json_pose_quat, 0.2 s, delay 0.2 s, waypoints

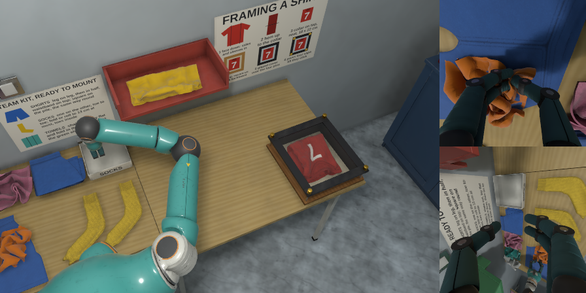R 543 -125 363, 47 2 -88, -88 -2 -47, 39, tips 0 -29 146, 12 27 146, -12 28 146. L 513 361 37, -1 0 -100, 100 -1 -1, 0, tips 0 5 142, 12 -7 145, -12 -7 145. Base. Camera -389 -173 1491, 53 -25 -81, -41 -91 1
{"right": {"position": [0.543, -0.125, 0.363], "rotation": [0.175, -0.695, 0.678, -0.165], "gripper": 0.039, "thumb": [0.000, -0.029, 0.146], "index": [0.012, 0.027, 0.146], "middle": [-0.012, 0.028, 0.146]}, "left": {"position": [0.513, 0.361, 0.037], "rotation": [0.003, -0.710, -0.705, 0.006], "gripper": 0.000, "thumb": [0.000, 0.005, 0.142], "index": [0.012, -0.007, 0.145], "middle": [-0.012, -0.007, 0.145]}, "base": [0.000, 0.000, 0.000]}

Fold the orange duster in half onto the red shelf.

{"right": {"position": [0.544, -0.125, 0.363], "rotation": [0.169, -0.693, 0.681, -0.163], "thumb": [0.000, -0.028, 0.146], "middle": [-0.012, 0.027, 0.146]}, "left": {"position": [0.505, 0.353, 0.084], "rotation": [0.002, -0.710, -0.704, 0.001], "thumb": [0.000, -0.012, 0.132], "index": [0.012, 0.008, 0.138], "middle": [-0.012, 0.008, 0.138]}}
